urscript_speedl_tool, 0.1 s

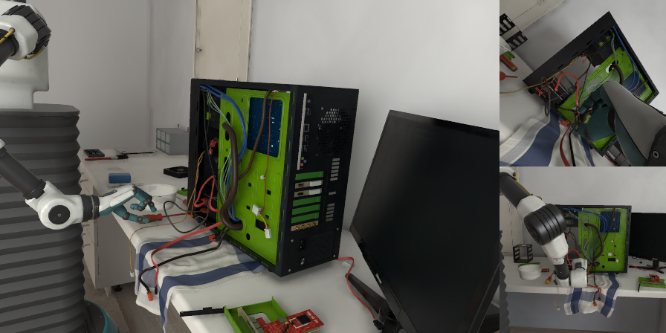R -245 348 938, 72 61 34, 41 -77 49, 8, tips 15 30 125, 16 63 125, 6 44 74, -10 40 66, -21 39 60. Camera 1188, 1 21 98, 100 -6 0

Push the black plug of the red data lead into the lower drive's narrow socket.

speedl(in_tool([-0.032, -0.050, -0.011, 0.18, -0.04, 0.66]), a=5)
rq_move(234)
set_thumb([0.000, 0.000, 0.000])
set_index([0.000, 0.000, 0.000])
set_middle([0.000, 0.000, 0.000])
set_ring([0.000, 0.000, 0.000])
set_little([0.000, 0.000, 0.000])
